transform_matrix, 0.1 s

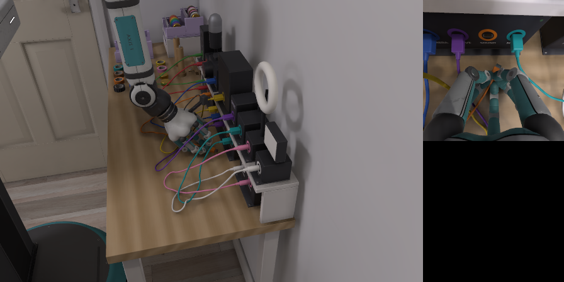R 625 -49 20, 61 -7 -79, -66 -60 -46, 9, tips 0 -12 145, 10 -4 144, 8 10 144, -6 11 145, -12 -6 145. Base. Camera 469 -896 682, 16 78 -60, 97 -22 -2
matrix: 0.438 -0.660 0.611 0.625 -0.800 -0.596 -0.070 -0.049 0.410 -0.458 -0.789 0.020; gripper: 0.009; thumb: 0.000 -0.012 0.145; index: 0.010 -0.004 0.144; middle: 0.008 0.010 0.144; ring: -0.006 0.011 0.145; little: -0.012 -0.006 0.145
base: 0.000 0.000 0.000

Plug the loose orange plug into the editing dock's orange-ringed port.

matrix: 0.438 -0.660 0.611 0.625 -0.800 -0.596 -0.070 -0.049 0.411 -0.458 -0.788 0.021; gripper: 0.000; thumb: 0.000 -0.011 0.144; index: 0.008 -0.002 0.142; middle: 0.004 0.006 0.142; ring: -0.004 0.007 0.142; little: -0.007 -0.003 0.142
